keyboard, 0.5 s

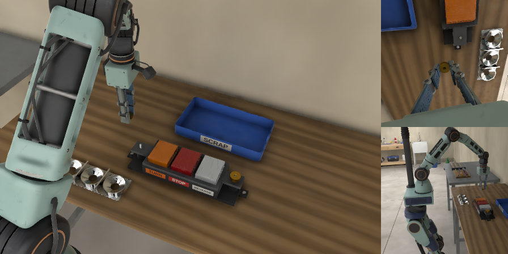R -153 687 789, -1 100 0, -22 0 -97, 26. Base. Camera 1660, 3 68 73, 100 -4 0

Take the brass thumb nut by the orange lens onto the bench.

> a32 f9 w58 k1 e62 x26
